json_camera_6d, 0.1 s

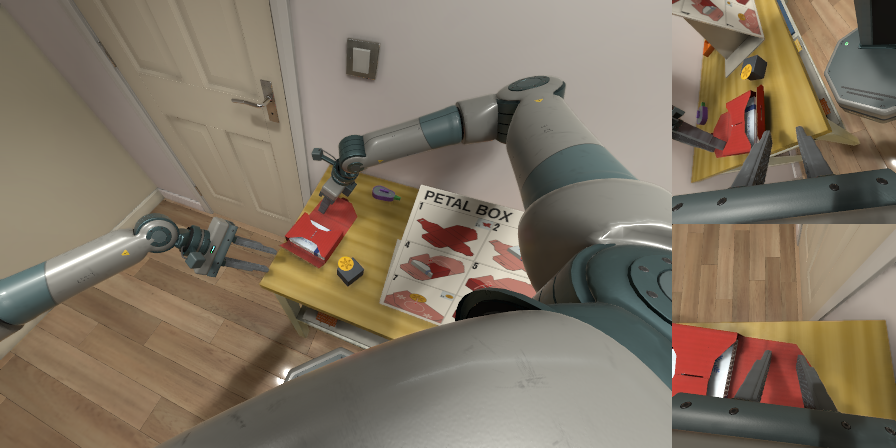R -30 -65 824, -28 39 88, 52 -71 48, 42. L -186 96 682, 69 31 66, -42 91 1, 41. Base. Head -22 55. Camera 661, 0 -56 -83
{"right": {"position": [-0.030, -0.065, 0.824], "rotation": [-0.807, -0.591, 0.000, 0.519, -0.708, 0.479], "gripper": 0.042}, "left": {"position": [-0.186, 0.096, 0.682], "rotation": [0.598, 0.281, -0.750, -0.416, 0.910, 0.009], "gripper": 0.041}, "base": [0.000, 0.000, 0.000], "head": [-0.389, 0.968]}

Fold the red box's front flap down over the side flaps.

{"right": {"position": [-0.030, -0.061, 0.829], "rotation": [-0.806, -0.592, -0.001, 0.520, -0.709, 0.477], "gripper": 0.042}, "left": {"position": [-0.180, 0.100, 0.681], "rotation": [0.582, 0.306, -0.753, -0.440, 0.898, 0.024], "gripper": 0.041}, "base": [0.000, 0.000, 0.000], "head": [-0.388, 0.965]}
